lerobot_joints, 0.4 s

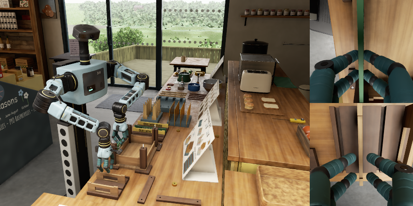R joints 96 61 -124 96 -90 61 -70, 464 -340 874, 0 0 -100, 25 -97 0, 15, tips 19 -16 131, 19 16 131, -19 16 131, -19 -16 131. L joints 80 1 -104 89 -99 76 104, 363 -78 882, -2 1 -100, 97 24 -2, 1, tips 19 8 131, 19 -9 131, -19 -9 131, -19 9 130. Torso joints 754. Base. Camera 1259 -1248 1676, -46 82 -35, 87 49 0
{"right_j1.pos": 96.0, "right_j2.pos": 61.1, "right_j3.pos": -123.8, "right_j4.pos": 96.2, "right_j5.pos": -90.4, "right_j6.pos": 61.1, "right_j7.pos": -70.3, "right_grip.pos": 14, "right_thumb_x.pos": 18.9, "right_thumb_y.pos": -15.7, "right_thumb_z.pos": 130.9, "right_index_x.pos": 18.6, "right_index_y.pos": 16.0, "right_index_z.pos": 130.9, "right_middle_x.pos": -18.6, "right_middle_y.pos": 16.1, "right_middle_z.pos": 130.9, "right_ring_x.pos": -18.6, "right_ring_y.pos": -15.9, "right_ring_z.pos": 131.0, "left_j1.pos": 79.6, "left_j2.pos": 1.5, "left_j3.pos": -104.3, "left_j4.pos": 89.2, "left_j5.pos": -99.4, "left_j6.pos": 75.8, "left_j7.pos": 104.1, "left_grip.pos": 1, "left_thumb_x.pos": 18.9, "left_thumb_y.pos": 7.9, "left_thumb_z.pos": 130.9, "left_index_x.pos": 18.6, "left_index_y.pos": -9.4, "left_index_z.pos": 131.2, "left_middle_x.pos": -18.6, "left_middle_y.pos": -8.8, "left_middle_z.pos": 130.8, "left_ring_x.pos": -18.6, "left_ring_y.pos": 8.7, "left_ring_z.pos": 130.2, "t1.pos": 753.5, "forward.pos": 0.0, "left.pos": 0.0, "turn_left.pos": 0.0}

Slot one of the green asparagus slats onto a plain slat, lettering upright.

{"right_j1.pos": 96.0, "right_j2.pos": 61.1, "right_j3.pos": -123.8, "right_j4.pos": 96.2, "right_j5.pos": -90.3, "right_j6.pos": 61.1, "right_j7.pos": -70.3, "right_grip.pos": 14, "right_thumb_x.pos": 18.9, "right_thumb_y.pos": -15.9, "right_thumb_z.pos": 131.0, "right_index_x.pos": 18.6, "right_index_y.pos": 15.6, "right_index_z.pos": 130.8, "right_middle_x.pos": -18.6, "right_middle_y.pos": 15.6, "right_middle_z.pos": 130.8, "right_ring_x.pos": -18.6, "right_ring_y.pos": -15.5, "right_ring_z.pos": 131.2, "left_j1.pos": 78.6, "left_j2.pos": 1.2, "left_j3.pos": -105.3, "left_j4.pos": 88.5, "left_j5.pos": -100.4, "left_j6.pos": 74.7, "left_j7.pos": 104.2, "left_grip.pos": 0, "left_thumb_x.pos": 18.9, "left_thumb_y.pos": -9.5, "left_thumb_z.pos": 122.3, "left_index_x.pos": 18.6, "left_index_y.pos": 18.1, "left_index_z.pos": 114.3, "left_middle_x.pos": -18.6, "left_middle_y.pos": 17.4, "left_middle_z.pos": 114.3, "left_ring_x.pos": -18.6, "left_ring_y.pos": -16.3, "left_ring_z.pos": 114.2, "t1.pos": 753.5, "forward.pos": 0.1, "left.pos": 0.1, "turn_left.pos": 0.0}
